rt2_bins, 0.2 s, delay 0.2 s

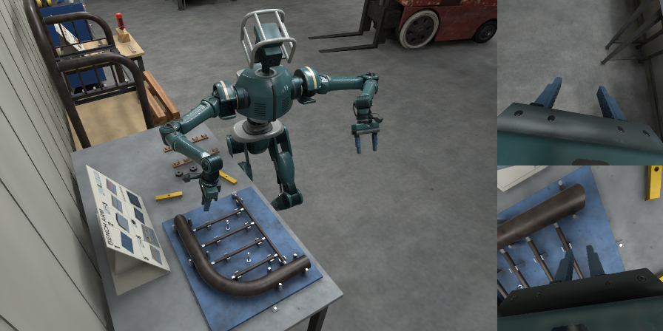R 501 -427 111, 1 -22 -98, -100 0 -1, 25. L 454 329 151, 55 -6 -83, -10 -100 1, 68. Base. Camera 1388 -534 1100, -71 23 -67, 32 95 -1

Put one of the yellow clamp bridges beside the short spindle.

0 128 128 128 128 128 128 197 128 128 128 128 128 128 99 148 150 108
